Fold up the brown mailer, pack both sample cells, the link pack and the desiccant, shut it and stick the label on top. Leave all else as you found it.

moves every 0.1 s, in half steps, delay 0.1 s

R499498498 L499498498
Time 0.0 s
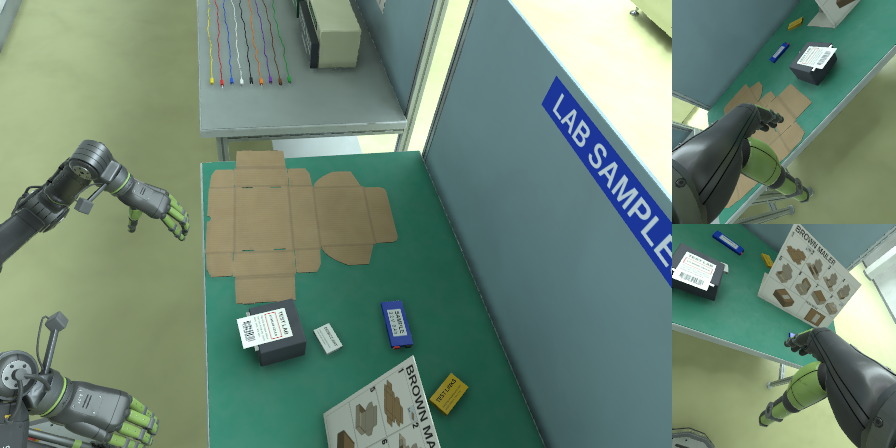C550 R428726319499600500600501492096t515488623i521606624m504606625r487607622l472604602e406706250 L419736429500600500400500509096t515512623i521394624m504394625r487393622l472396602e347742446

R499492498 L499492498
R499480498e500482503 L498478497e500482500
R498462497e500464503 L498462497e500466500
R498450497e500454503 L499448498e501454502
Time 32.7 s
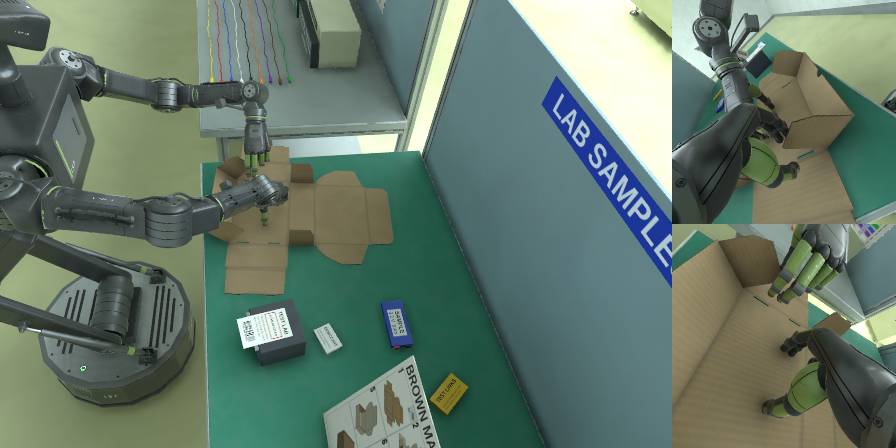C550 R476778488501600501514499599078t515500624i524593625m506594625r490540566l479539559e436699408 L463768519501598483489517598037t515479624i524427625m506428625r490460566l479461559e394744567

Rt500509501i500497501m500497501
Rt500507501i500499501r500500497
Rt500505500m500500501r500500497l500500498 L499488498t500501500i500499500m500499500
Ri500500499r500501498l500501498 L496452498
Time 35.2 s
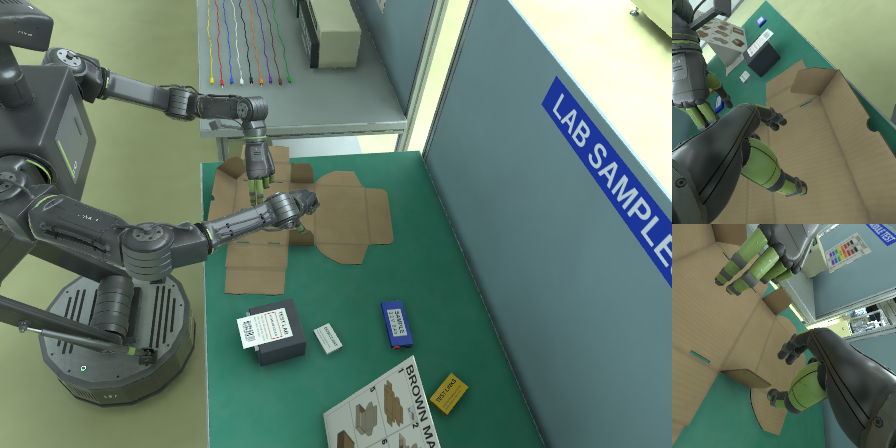C550 R503755461533594509502489599046t515516624i524577625m506577625r490540566l479539559e431695387 L468759489500600500478500598088t515505624i524402625m506402626r490460566l478461559e408738552

L496496501
hold
hold
R496502501t500501500i500499500m500499500 L497504500
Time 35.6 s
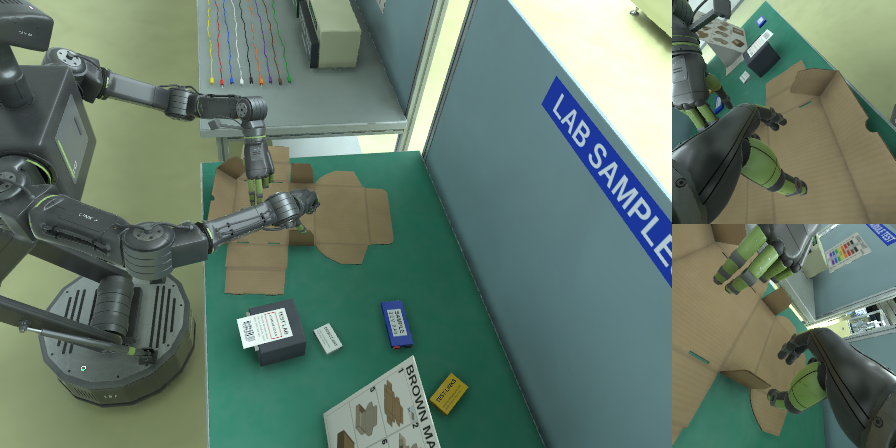C550 R503755461533594509502489599046t515516624i524577625m506577625r490540566l479539559e431695388 L467759489500600500478500598088t515505624i524402625m506402626r490460566l478461559e407738552

R497528500t500504500i500498500 L499532496
R498558501500502500500t500502500m500498500 L499562493500502500500
R500572500t500506500i500498500m500498500r500500499e503538513 L501574492
R498568501t500504500i500496500m500496500r500501500 L501568494500502500500
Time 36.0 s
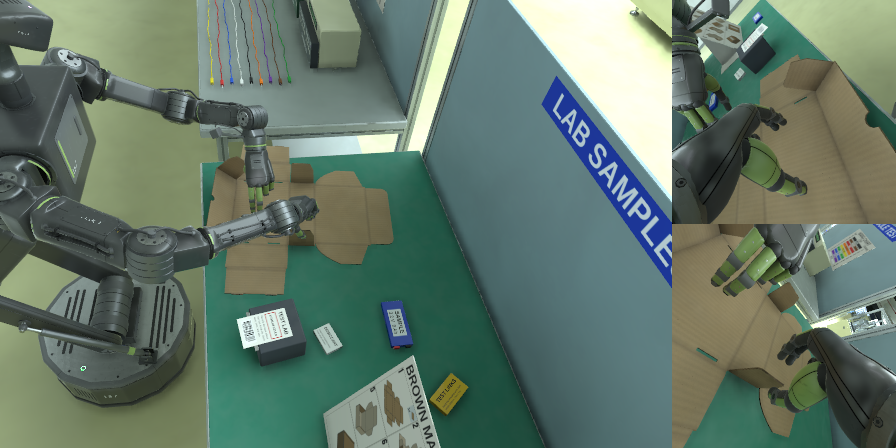C550 R503763461533594509503489599042t515519624i524576625m506576625r490540566l479539559e431699388 L467767488500600500479500598088t515505624i524402625m506402626r490460566l478461559e406741551

R498540501t500504500i500495500m500496500 L500550497
Rt500503500i500495500m500496500 L497538500
R497494500t500503500i500495500m500496500 L497530500
Rt500503500i500496500m500496500 L497532502m500499500
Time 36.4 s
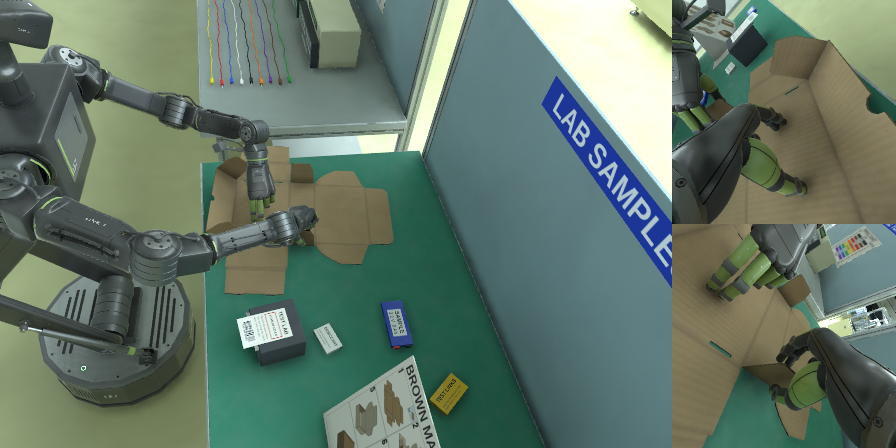C550 R503771461533594509503489599032t515523624i524570625m506571625r490541566l479539559e432704390 L468777487500600499480501598087t515505624i524402625m506403625r490460566l478461559e403744550

Rt500503500i500496500m500496500r500499500 L495532504
R503502500t500504500i500495500m500496500 Lm500497501
Rt500504500m500496500 Lm500496502
Rt500504500i500495500m500496500
